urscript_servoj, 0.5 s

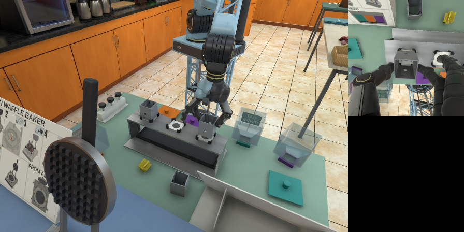R joints -61 40 -25 97 22 48 99, 572 468 237, 0 0 -100, 28 -96 0, 52, tips 0 -39 176, 30 94 176, 0 36 178, -30 95 176. Torso joints 516. Camera 1123 800 732, -58 -54 -61, -69 72 2
servoj([-1.0580, 0.6952, -0.4446, 1.7011, 0.3830, 0.8360, 1.7331])
rq_move(168)
set_thumb([0.000, -0.039, 0.176])
set_index([0.030, 0.094, 0.176])
set_middle([0.000, 0.036, 0.178])
set_ring([-0.030, 0.095, 0.176])
set_torso([0.516])

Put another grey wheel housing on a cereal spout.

servoj([-1.0554, 0.6975, -0.4426, 1.7049, 0.3851, 0.8293, 1.7295])
rq_move(192)
set_thumb([0.000, -0.024, 0.172])
set_middle([0.000, 0.014, 0.172])
